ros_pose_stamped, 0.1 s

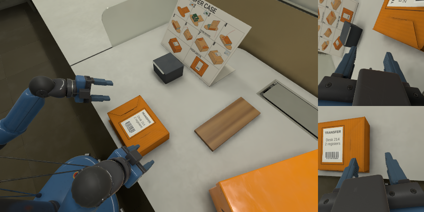R 478 -172 870, 54 22 -81, 18 -97 -14, 59. L 497 142 872, 84 -21 -50, -54 -22 -81, 60. Base. Camera 456 -336 1416, 27 46 -85, 83 -55 -3
right_pose: {position: {x: 0.4779, y: -0.1718, z: 0.8704}, orientation: {x: -0.949, y: -0.067, z: -0.292, w: 0.094}}
right_gripper: {position: 0.0592}
left_pose: {position: {x: 0.4972, y: 0.1421, z: 0.8715}, orientation: {x: -0.642, y: 0.580, z: -0.443, w: 0.233}}
left_gripper: {position: 0.0604}
base: {forward: 0.0000, left: 0.0000, turn_left: 0.000}

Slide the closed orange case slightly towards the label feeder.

finished: true
